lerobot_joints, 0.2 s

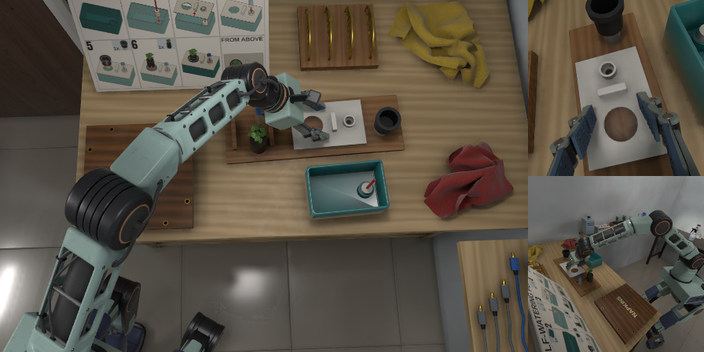R joints 1 54 -9 68 -32 43 -104, 732 -206 53, 28 -50 -82, -87 -50 1, 62. Torso joints 254. Base. Camera 318 -257 1105, 22 10 -97, 42 -91 0
{"j1.pos": 1.0, "j2.pos": 53.9, "j3.pos": -9.0, "j4.pos": 67.5, "j5.pos": -32.2, "j6.pos": 42.6, "j7.pos": -104.1, "grip.pos": 45, "t1.pos": 253.5, "forward.pos": 0.0, "left.pos": 0.0, "turn_left.pos": 0.0}

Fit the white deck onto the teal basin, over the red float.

{"j1.pos": 1.1, "j2.pos": 54.0, "j3.pos": -9.0, "j4.pos": 67.5, "j5.pos": -32.3, "j6.pos": 42.4, "j7.pos": -104.0, "grip.pos": 45, "t1.pos": 253.5, "forward.pos": 0.0, "left.pos": -0.1, "turn_left.pos": 0.0}
